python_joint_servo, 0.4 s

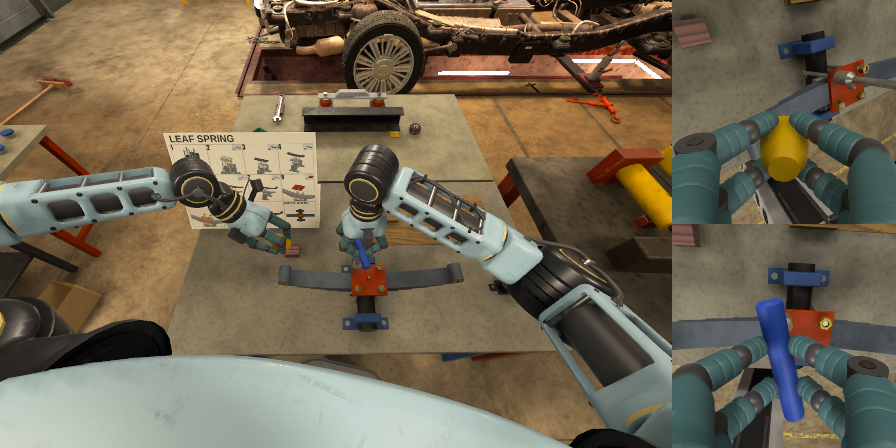R joints 54 12 -68 100 57 -107 151, 394 15 274, -1 -1 -100, 27 -96 0, 12, tips 17 -18 131, 19 10 130, -19 17 131, -19 -11 130. L joints 68 80 -90 128 -88 52 -49, 367 194 267, 6 -47 -88, -2 -88 47, 6, tips 19 11 130, 19 -12 129, -19 -11 130, -19 11 129. Torso joints 891. Base. Head 12 57. Camera 126 16 773, 53 11 -84, 20 -98 0
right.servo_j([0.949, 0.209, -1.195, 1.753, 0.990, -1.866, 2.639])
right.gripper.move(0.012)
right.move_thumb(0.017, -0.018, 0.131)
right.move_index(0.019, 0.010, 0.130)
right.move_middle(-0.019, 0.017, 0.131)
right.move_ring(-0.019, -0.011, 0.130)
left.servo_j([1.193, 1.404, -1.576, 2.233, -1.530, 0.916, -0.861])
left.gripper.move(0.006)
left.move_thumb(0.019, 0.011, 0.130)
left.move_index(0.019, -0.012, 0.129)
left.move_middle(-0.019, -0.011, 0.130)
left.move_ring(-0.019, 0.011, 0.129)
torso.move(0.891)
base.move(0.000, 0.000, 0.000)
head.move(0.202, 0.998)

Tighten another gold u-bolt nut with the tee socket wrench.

right.servo_j([0.940, 0.208, -1.189, 1.750, 0.981, -1.868, 2.674])
right.gripper.move(0.001)
right.move_thumb(0.018, 0.012, 0.115)
right.move_index(0.019, -0.025, 0.104)
right.move_middle(-0.019, -0.025, 0.103)
right.move_ring(-0.019, 0.023, 0.105)
left.servo_j([1.191, 1.402, -1.578, 2.231, -1.531, 0.914, -0.862])
left.gripper.move(0.000)
left.move_thumb(0.016, -0.012, 0.118)
left.move_index(0.023, 0.024, 0.102)
left.move_middle(-0.015, 0.025, 0.104)
left.move_ring(-0.015, -0.024, 0.104)
head.move(0.199, 0.998)
